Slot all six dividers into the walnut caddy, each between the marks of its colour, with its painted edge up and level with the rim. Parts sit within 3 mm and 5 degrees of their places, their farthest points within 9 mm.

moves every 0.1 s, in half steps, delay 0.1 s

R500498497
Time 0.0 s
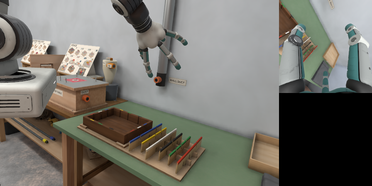C514 R520508424555560558579483441158t500410647i585472647m553573647r447573647l415472647e402414371

Ri502499499l498499499
Ri510497495l490497495
Ri519494489l481494489
Ri518494489l482494489
Ri516495489l484495489
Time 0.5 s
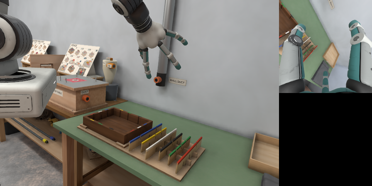C514 R520508424555560558579483441158t500410647i600467639m553573647r447573647l400467639e402414371

Ri512496490l488496490
Ri507498494l493498494
Ri505499496l495499496
hold
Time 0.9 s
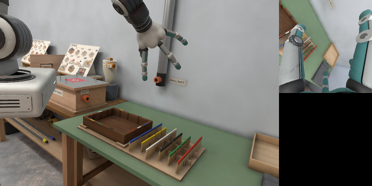C514 R520508424555560558579483441158t500410647i611464630m553573647r447573647l389464630e402414371

R507508499496500504500t500504500m498497500r502497500
R517522500490502510500t500507500m496494500r504494500
R530538502483504517500t500510500m494492500r506492500
R538552502480504522500t500511500m494491500r506491500
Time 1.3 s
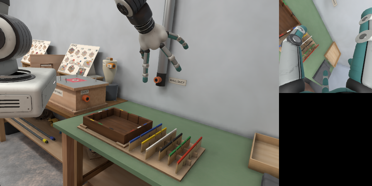C514 R524512424552567553580485441150t500417647i613464629m549567647r451567647l387464629e408414372

R545562503477504525500t500509500m494491500r506491500
R545568503476502527500t500507500m494491500r506491500
R545570503476504527500t500505500m493491500r507491500
R544574502476504527500t500505500m493491500r507491500
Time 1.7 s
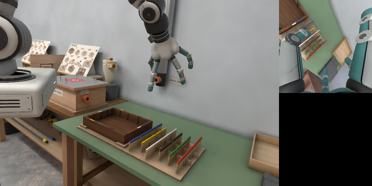C514 R533527425538584539581490442125t500427647i613464629m541556647r459556647l387464629e428417378

R544578502474504525500t500506500m493491500r507491500
R542584503474504525500t500507500m493491500r507491500
R542588503474504525500t500508500m493491500r507491500
R541590502476504524500t500508500m493491500r507491500
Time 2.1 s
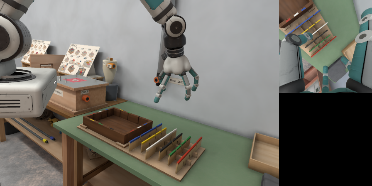C514 R542546426521596521581495441103t500435647i613464629m533546647r467546647l387464629e450427386

R541590502476504524500t500509500m493491500r507491500
R541592502477504522500t500509500m493490500r507490500
R535580502481502521500t500509500m493490500r507490500
R524562502486502517500t500509500m493490500r507490500
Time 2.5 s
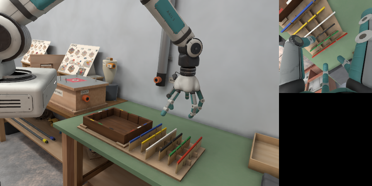C514 R551565426504600504580499440077t500446647i613464629m525535647r475535647l387464629e469444395

R513534499491502508500t500510500m493490500r507490500
R503512497t500511500m493490500r507490500
Rt500511499m493490499r507490499
Rt500511499m493490499r507490499
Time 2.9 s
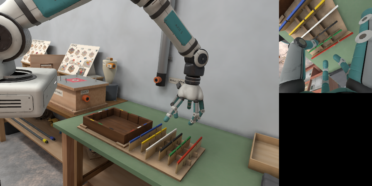C514 R552570426500600500579500439051t500459647i613464629m517524647r483524647l387464629e473450397

Rt500511500m493490500r507490500
Rt500511500m497496500r503496500
Rt500511500m497496500r503496500
R500496497t500511500
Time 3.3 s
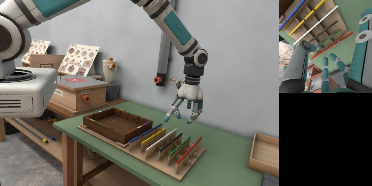C514 R552570426500600500579500439029t500472647i613464629m512516647r488516647l387464629e473450397

Rt500509500m499499500r501499500
Rt500507496i498500502m495493496r505493496l502500502
R497498497t500501500i500499500m499499500r501499500l500499500
Rt500502500
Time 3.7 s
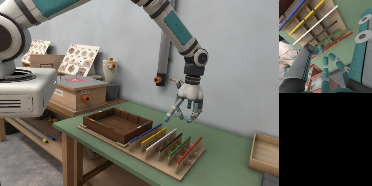C514 R553570426500600500579500439015t500482645i612463629m508512645r492512645l387463629e473450397

Rt500506498i499500501m498497498r502497498l501500501
Rt500499501i500501500m501501501r499501501l500501500
Rt500500501
Rt500503498i499500501m498497498r502497498l501500501
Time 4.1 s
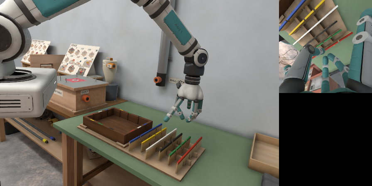C514 R553570426500600500579500439016t500482646i611464631m509512646r491512646l389464631e473450397

Rt500500501i502499498m501501501r499501501l498499498
Rt500500501
hold
R500504497500498500500
R500524497500492500500
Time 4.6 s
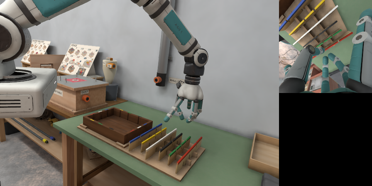C514 R553570426500600500579500439017t500483647i612464630m510513647r490513647l388464630e474450397

R497546497500486500500m500501500r500501500
R497556497500484500500
R499550499500480500500
R499530499500464500500
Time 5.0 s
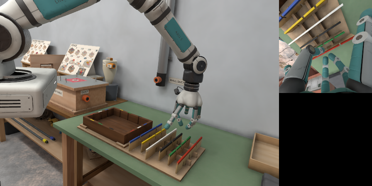C514 R552580426499600500585500448018t500483647i612464630m510514647r490514647l388464630e477455398

R499508499501442499500
R499498496501420499500
R499496496500404500500
R499498499500396500500
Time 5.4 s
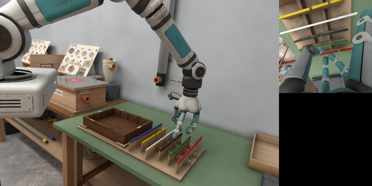C514 R552582426500600500600500493018t500483647i612464630m510514647r490514647l388464630e478456398

R499498499500394500500
R499498499500394500500
R500498497500396500500
R500498497500396500500
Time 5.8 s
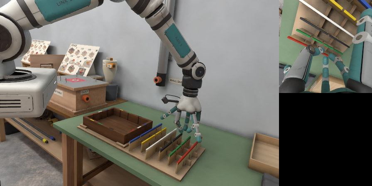C514 R553582426500600500576500565018t500483647i612464630m510514647r490514647l388464630e478456398

R497498497500394500500
R499498499500394500500
R499498499500396500500
R499498499500396500500
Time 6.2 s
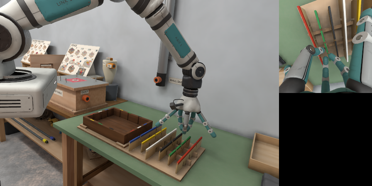C514 R553582426500600500509500600018t500483647i612464630m510514647r490514647l388464630e478456398

R497498497500396500500
R499498496500406500500
R497500494500422500500
R490510487500446500500
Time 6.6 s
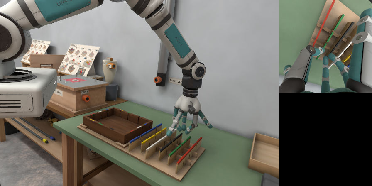C514 R553583426500600500441500581018t500483647i612464630m510514647r490514647l388464630e478456398

R482522479500466500500
R479536473500474500500
R482542476500478500500
R489534486501488501500
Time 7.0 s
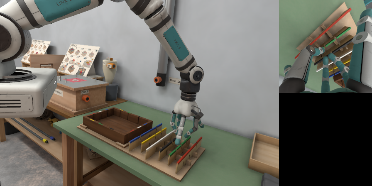C514 R549589422500600499422500562018t500483647i612464630m510514647r490514647l388464630e479457397

R496518493
hold
hold
hold
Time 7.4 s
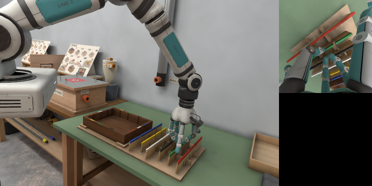C514 R548592421500600500420500560018t500483647i612464630m510514647r490514647l388464630e479458397

hold
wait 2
R499518499
R500538497500500497500
R500538497
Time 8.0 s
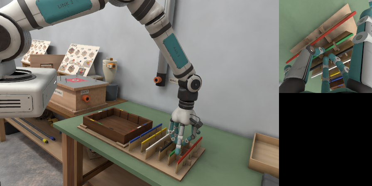C514 R549597421500600500420500560018t500483647i612464630m510514647r490514647l388464630e481461397

R499522499
R499508499
hold
hold
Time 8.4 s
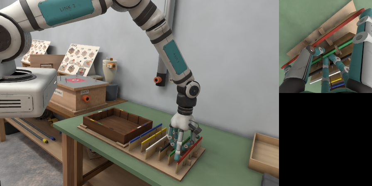C514 R549600421501600500420501560018t500483647i612464630m510514647r490514647l388464630e482463398

Rt500502500m499498500r501498500
Rt500505500m497495500r503495500
Rt500505500
Rt500505500m497495500r503495500
Rt500505500m496495499r504495499
Rt500505500m496494500r504494500
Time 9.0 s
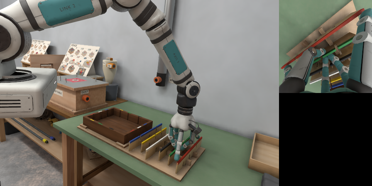C514 R549600421501600500420501560007t500489647i612464630m507509648r493509648l388464630e482463398

Rt500501499m496495501r504495501
Rt500511493i499500501m493491493r507491493l501500501
Rt500522484i497501503m487483484r513484484l504501503
Rt500528477i493502506m484479477r517479477l507502506
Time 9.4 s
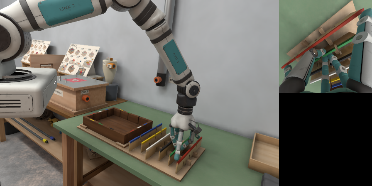C514 R549600421501600500420501560003t500489647i612464630m506507649r494507649l388464630e482463398

R500494497t500527479i492503506m484480480r516480480
R499480499t500526481i493502506m484479481r516479481l506502505
R499462499i494502505m484478481r516478481l506502505
R499440499i494502504l506502505
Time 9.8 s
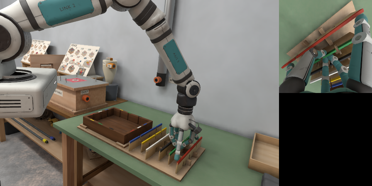C514 R549597421501600500420501560002t500492645i604466637m506508647r494507647l396466636e481460397

R500424497500502500500
R500424497500514500500i498501501
R500438497500528500500
R499464499501544501500
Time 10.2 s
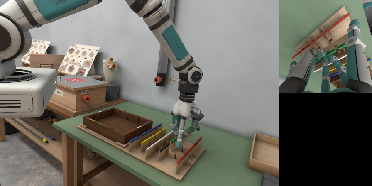C514 R549583421501600500424501565002t500492645i595469643m506508647r494508647l400467640e475452396

R499486499501558501500
R499498499500578500500
R499500499500594500500
R497498497500600500500
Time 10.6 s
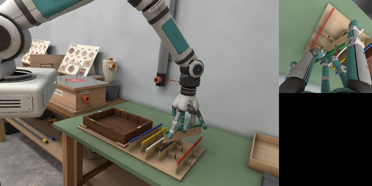C514 R549580421501600500464500593002t500492645i595469643m506508647r494508647l400467640e475451396

R499498496500602500500
R500498497500604500500
R499498499500602500500
R499498499501592499500
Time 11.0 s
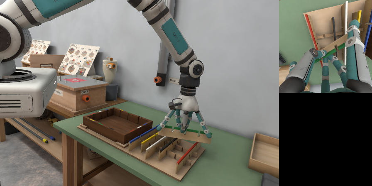C514 R549580421500600499538500593002t500492645i595469643m506508647r494508647l400467640e475451396

R497498500501580499500
R487498507500556500500
R471498519500536500500
R454498533500532500500
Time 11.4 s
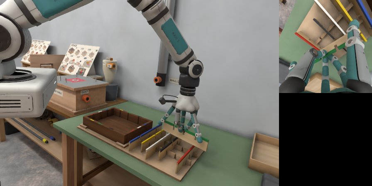C514 R547580422500600499578500562002t500492645i595469643m506508647r494508647l400467640e474450397

R440496547500536500500t500526480m484478481
R429496558500538500500
R419498565500540500500
R416498568500540500500
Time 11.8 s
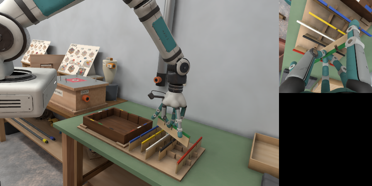C514 R534580434500600499592500539002t500492645i595469643m506508647r494508647l400467640e467445403

R414498567500540500500
R414498567500540500500
R416498568501540501500
R416498568501540501500
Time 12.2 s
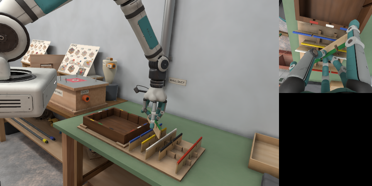C514 R516580449501600498599500511002t500492645i595469643m506508647r494508647l400467640e458442410

R416498568500540500500
R416496568500540500500
R414498567500540500500
R414498567500540500500
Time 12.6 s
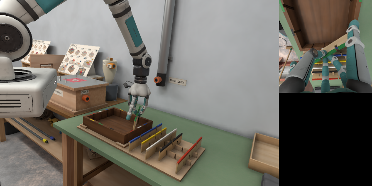C514 R498580464500600498598499481002t500492645i595469643m506508647r494508647l400467640e450440418

R417498567500540500500
R426500561500540500500
R437506550500538500500
R454510533501534501500
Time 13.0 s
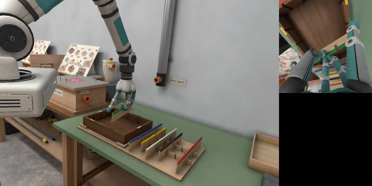C514 R481581478500600497588498453002t500492645i595469643m506508647r494508647l400467640e443441425

R470512521501526501500
R484512510500514500500t500526479m484479481r516478481
R494510503
R499504499
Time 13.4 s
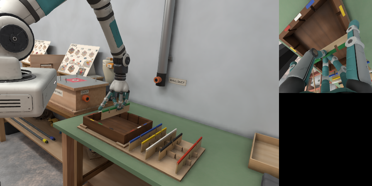C514 R476584483499600497580498440002t500493645i595469643m506508647r494508647l400467640e441443428

R500500497503500500500
hold
R500496497500500500500
hold
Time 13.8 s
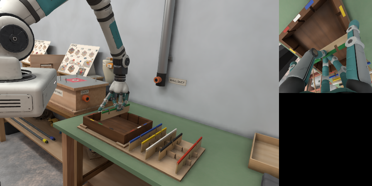C514 R476584483499600498580499440002t500493645i595469643m506508647r494508647l400467640e442443428

hold
R497498497i506498496m484479482
hold
hold
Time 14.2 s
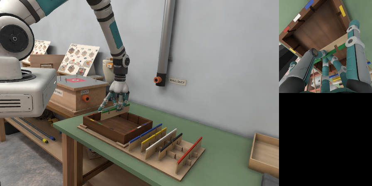C514 R476584483499600497580499440002t500493645i597469642m506508647r494508648l400467640e442443428

Ri506498496
Ri506498496
Rt500525480
Ri505498496
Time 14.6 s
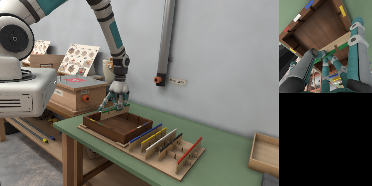C514 R476584483499600497580499440002t500493645i602467639m506508648r494508648l400467640e442443428

Ri505498496
hold
hold
R497502500492500491500
R496504501485500481500
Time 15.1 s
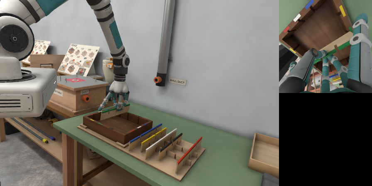C514 R476584482500600497580498440002t500493645i606465635m506508648r494508648l400467640e441444429

R496504504487498487500
R497504500
R501506499497500500500
R500510497
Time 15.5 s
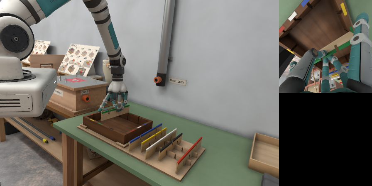C514 R476586483507599489580488441002t500493645i607465635m506508648r494508648l400467640e440446432

R499508499500500500500
R500504500503498500500
R501504499504498499500
R500506494504498496500
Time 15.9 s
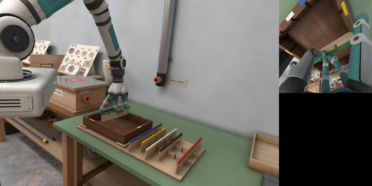C514 R476588483507599489580488442002t500493645i607465635m505508648r494508648l400467640e440447432

R497508494504498496500
R496512496503500497500
R497518497
R499520496
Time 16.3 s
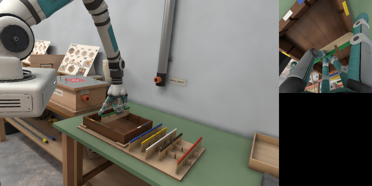C514 R476590483510599492580487442002t500493645i607465635m505508648r494508648l400467640e440448433

R499512496
hold
R499498499
hold
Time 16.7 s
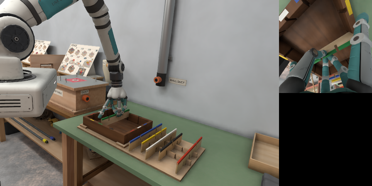C514 R476593483510599492580487442002t500493645i607465635m505508648r494508648l400467640e441449434

Ri505498495
hold
hold
Ri505499495
hold
hold
Ri505498495
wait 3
R500506497504500501500
R500516497507500504500
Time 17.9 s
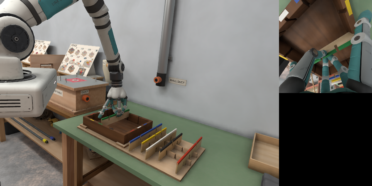C514 R476594483509599493580488442002t500493645i610464632m505509648r494508648l400467640e441449434

R499522496508500509500
R500522497510500510500
R501518496508500509500
R501512499507500504500
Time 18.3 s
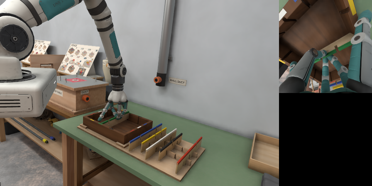C514 R476598483503600498581496441002t500493645i610464632m505508647r494508648l400467640e444451434

R500506497
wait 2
Rt500510492i505499495m496494495r505493494
Rt500490500m504506501r496506501
hold
